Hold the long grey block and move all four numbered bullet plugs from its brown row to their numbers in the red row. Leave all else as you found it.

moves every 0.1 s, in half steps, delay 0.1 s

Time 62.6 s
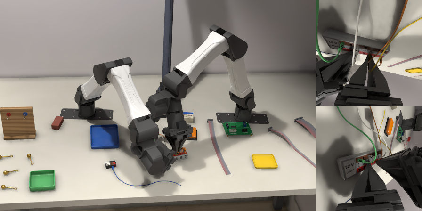C534 R523783603565563543553422534000 L534784602527590465589491545005

L506538519505464494500
L502518505499476497500
L499502497494484499500
L498498495494490499500
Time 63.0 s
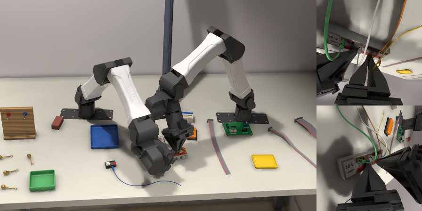C534 R523783603565563543553422534000 L534784602532589467581492558005

hold
hold
L497500496496498498510
L496500498498500499508
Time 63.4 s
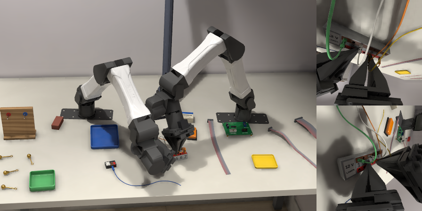C534 R523783603565563543553422534000 L534784602532589467580493560005

hold
L497498496
L504486487496502500500
L510474476495502502500
L517476466494502504500
L523478458
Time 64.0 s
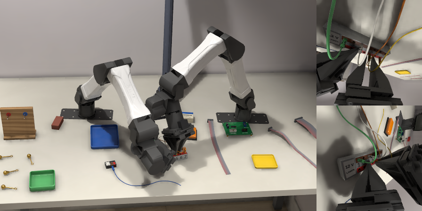C534 R523783603565563543553422534000 L534784601532589467580493560013

L524480456
L520482463
L512484475494504504500
hold
